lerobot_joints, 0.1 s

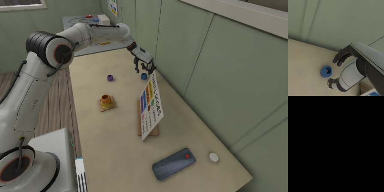R joints -39 46 60 -58 74 59, 721 392 74, -1 -1 -100, 90 -44 -1, 62, tips 21 25 177, 34 108 178, 8 107 178, -14 57 93, -30 55 84. Torso joints 473. Base. Camera 368 -295 625, 32 61 -72, 90 -44 4
{"j1.pos": -39.0, "j2.pos": 46.4, "j3.pos": 60.4, "j4.pos": -58.4, "j5.pos": 73.6, "j6.pos": 59.3, "grip.pos": 45, "thumb_x.pos": 20.6, "thumb_y.pos": 24.8, "thumb_z.pos": 177.1, "index_x.pos": 33.9, "index_y.pos": 108.0, "index_z.pos": 178.4, "middle_x.pos": 8.4, "middle_y.pos": 107.4, "middle_z.pos": 178.2, "ring_x.pos": -13.9, "ring_y.pos": 57.2, "ring_z.pos": 93.4, "little_x.pos": -30.2, "little_y.pos": 55.2, "little_z.pos": 84.1, "t1.pos": 472.7, "forward.pos": 0.0, "left.pos": 0.0, "turn_left.pos": 0.0}

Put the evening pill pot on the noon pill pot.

{"j1.pos": -38.9, "j2.pos": 45.6, "j3.pos": 62.1, "j4.pos": -58.4, "j5.pos": 70.9, "j6.pos": 61.0, "grip.pos": 45, "thumb_x.pos": 20.7, "thumb_y.pos": 24.8, "thumb_z.pos": 177.1, "index_x.pos": 34.0, "index_y.pos": 108.0, "index_z.pos": 178.4, "middle_x.pos": 8.4, "middle_y.pos": 107.0, "middle_z.pos": 178.1, "ring_x.pos": -13.9, "ring_y.pos": 57.2, "ring_z.pos": 93.5, "little_x.pos": -29.9, "little_y.pos": 55.4, "little_z.pos": 84.0, "t1.pos": 472.7, "forward.pos": 0.0, "left.pos": -0.1, "turn_left.pos": 0.0}
